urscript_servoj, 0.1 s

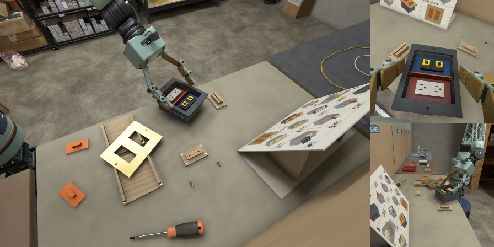R joints 11 48 107 -103 38 -33, 887 -366 85, 35 -67 -65, -89 -46 0, 135. Torso joints 140. Base. Camera 689 -809 570, 25 52 -82, 89 -45 -1
servoj([0.1862, 0.8326, 1.8676, -1.8030, 0.6595, -0.5815])
rq_move(60)
set_torso([0.140])
set_base([0.000, 0.000, 0.0000])

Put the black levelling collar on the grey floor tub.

servoj([0.1864, 0.8379, 1.8677, -1.8102, 0.6604, -0.5730])
rq_move(80)
set_base([0.000, 0.000, -0.0002])
